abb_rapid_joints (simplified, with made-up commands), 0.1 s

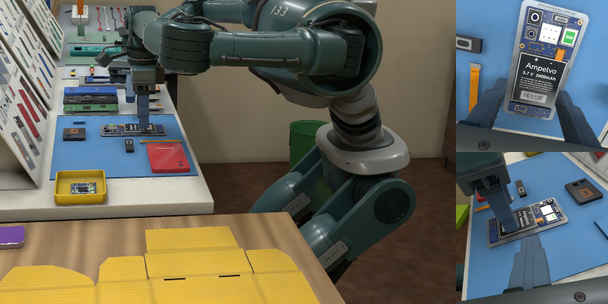R joints 74 64 -87 117 -53 33 -56, 418 -85 52, 13 88 -46, 99 -15 0, 0. L joints 95 19 -92 103 -85 88 -97, 397 15 33, -1 0 -100, -1 -100 0, 58. Torso joints 254. Base. Camera 507 1454 487, -19 -92 -34, -98 19 5
T_ROB_R: MoveAbsJ [74.4,63.6,-86.9,117.5,-53.5,33.1,-55.7], v10, fine, tool0;
T_ROB_R: g_MoveTo 0.0;
T_ROB_L: MoveAbsJ [94.8,19.3,-92.4,103.5,-85.2,88.0,-96.8], v10, fine, tool0;
T_ROB_L: g_MoveTo 58.2;
Set_torso [253.9];
Set_base [0.0,0.0,0.0];

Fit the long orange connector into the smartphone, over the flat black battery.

T_ROB_R: MoveAbsJ [74.5,63.6,-86.9,117.5,-53.5,33.1,-55.7], v10, fine, tool0;
T_ROB_L: MoveAbsJ [95.9,25.7,-91.4,113.7,-84.1,88.8,-93.0], v500, fine, tool0;
T_ROB_L: g_MoveTo 29.2;
Set_base [-0.1,-0.1,0.0];
